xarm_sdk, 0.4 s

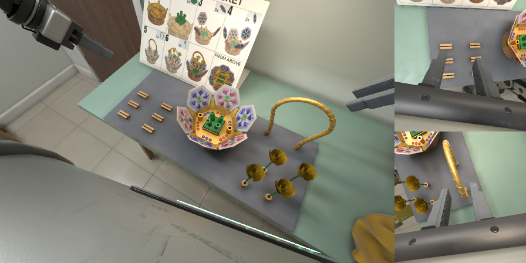R 409 -197 245, 17 44 -88, 94 -35 1, 30. L 386 359 235, 45 -33 -83, -46 -88 10, 40. Base. Head 19 60. Camera 103 22 504, 47 16 -87, 32 -95 0
right.set_servo_cartesian([409.4, -196.6, 245.2, 179.6, -28.1, 69.6])
right.set_gripper_position(234)
left.set_servo_cartesian([386.4, 358.8, 234.9, 173.4, -33.1, -24.2])
left.set_gripper_position(311)
base.move(0.0, 0.0, 0.0)
head.move(18.9, 60.2)

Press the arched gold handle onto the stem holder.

right.set_servo_cartesian([418.3, -148.5, 231.9, 179.9, -27.5, 77.4])
left.set_servo_cartesian([371.2, 413.4, 256.3, 179.8, -35.0, -25.0])
base.move(-0.2, 0.0, 0.0)
head.move(18.9, 60.1)
